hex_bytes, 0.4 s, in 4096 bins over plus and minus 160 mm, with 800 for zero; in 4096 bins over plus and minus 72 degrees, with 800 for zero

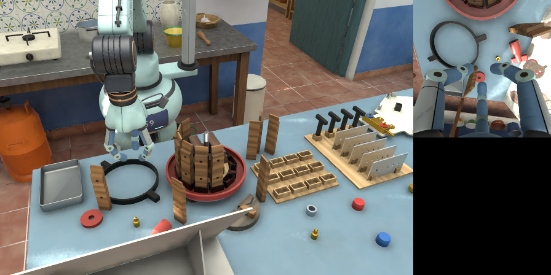R -173 499 619, 1 100 4, 0 4 -100, 33, tips 0 -25 146, 21 12 146, -22 12 146. Base. Camera 687, 0 59 81, 100 -1 0

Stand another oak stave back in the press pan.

3D38AE8A580B8078E5C53800800800800800800800800800800800800
